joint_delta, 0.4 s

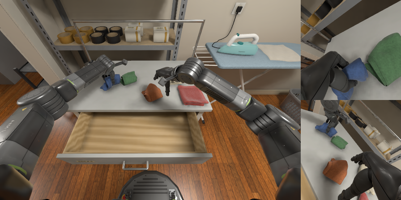R joints 61 33 -58 105 43 -68 32, 536 -58 959, 15 9 -98, 85 49 18, 96, tips 16 -12 123, 21 104 125, 4 106 125, -13 107 121, -28 104 103. L joints 73 23 -76 50 41 -62 61, 696 253 852, 0 0 -100, -90 -43 0, 10, tips 14 -26 125, 21 -52 126, 5 -52 126, -13 -48 122, -27 -49 109. Torso joints 301. Base. Head 0 49. Camera 89 0 1387, 63 0 -77, 0 -100 0

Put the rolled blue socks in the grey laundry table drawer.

Rt500500500i500502500m500500500r500500500l500501500 L515520510539507469493490t503477494i499513495m500509496r500501499l500500501 B500500500
